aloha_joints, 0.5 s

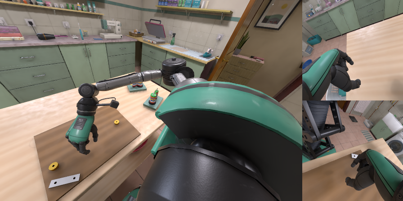R joints 94 65 -100 115 119 -64 -70, 368 -156 871, -4 -2 -100, -32 95 0, 19, tips 15 23 124, 16 71 125, 7 43 74, -10 40 66, -21 39 60. L joints 83 76 -68 106 81 -60 35, 550 303 1000, 0 -26 -97, -100 0 0, 31, tips 15 -15 124, 15 -79 125, 6 -44 74, -10 -40 66, -21 -39 60. Torso joints 234. Base. Head -61 36. Camera 102 -77 1296, 31 -71 -63, -87 -49 12
[1.444, 1.325, -1.179, 1.843, 1.414, -1.041, 0.620, 0.32, 0.015, -0.015, 0.124, 0.015, -0.079, 0.125, 0.006, -0.044, 0.074, -0.010, -0.040, 0.066, -0.021, -0.039, 0.060, 1.636, 1.141, -1.747, 2.003, 2.073, -1.118, -1.220, 0.20, 0.015, 0.023, 0.124, 0.016, 0.071, 0.125, 0.007, 0.043, 0.074, -0.010, 0.040, 0.066, -0.021, 0.039, 0.060, 0.234, 0.000, 0.000, 0.000, -1.063, 0.624]

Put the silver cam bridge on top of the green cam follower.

[1.446, 1.325, -1.177, 1.845, 1.415, -1.044, 0.621, 0.33, 0.015, -0.015, 0.124, 0.015, -0.079, 0.125, 0.006, -0.044, 0.074, -0.010, -0.040, 0.066, -0.021, -0.039, 0.059, 1.598, 0.684, -1.734, 1.778, 2.085, -1.190, -1.411, 0.20, 0.015, 0.023, 0.124, 0.015, 0.070, 0.125, 0.007, 0.043, 0.074, -0.010, 0.040, 0.066, -0.021, 0.039, 0.060, 0.234, 0.000, 0.000, 0.000, -1.060, 0.623]
